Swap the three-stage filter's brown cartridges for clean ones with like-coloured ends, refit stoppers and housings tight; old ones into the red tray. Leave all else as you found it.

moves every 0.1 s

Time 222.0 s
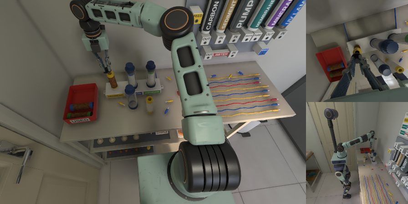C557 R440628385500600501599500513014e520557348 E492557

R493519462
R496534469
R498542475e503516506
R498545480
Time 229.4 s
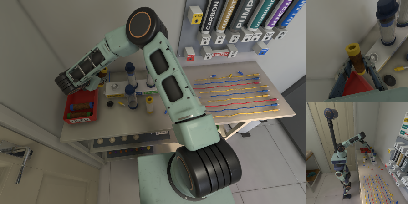C557 R428645387507567574584536460037e499554341 E492557

R486502497491507514500
R485501497491507514500e510505506
R485501497491507514500e511507507
R486502497491507514500e510508507
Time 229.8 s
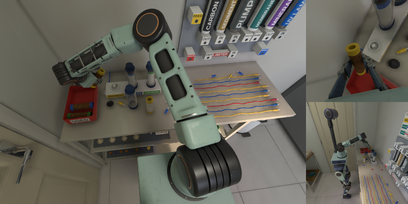C557 R422646386499577564570546445037e503557344 E492557

R486503496491508514500
R486503496491508513500
R486504496491508513500
R486504496490508513500
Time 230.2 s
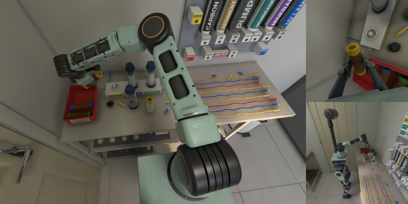C557 R416648384490584553553549431037e506560346 E492557

R487504496489508512500
R486504496489509512500e506514506
R487504496489509511500e506516506
R487506496489509511500
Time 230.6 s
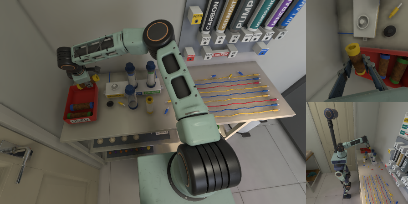C557 R410650382482590540534544417037e508566348 E492557

R487506496489509511500
R487505495488509510500
R487506495488510510500
R487506496488510510500
